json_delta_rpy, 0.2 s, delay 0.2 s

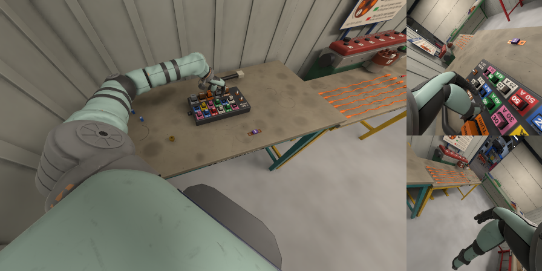R 356 -472 358, 0 0 -100, 91 -42 0, 81, tips 13 -10 103, 18 89 104, 3 90 105. L 553 302 90, 1 0 -100, -78 63 0, 12, tips 13 -22 105, 13 -56 105, 5 -37 60. Base. Camera 79 41 556, 43 33 -84, 57 -82 -3

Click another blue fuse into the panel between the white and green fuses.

{"left": {"position": {"x": -1.3, "y": -0.4, "z": -0.3}, "middle": {"middle_x": 0.0, "middle_y": 0.1, "middle_z": 0.9}}}
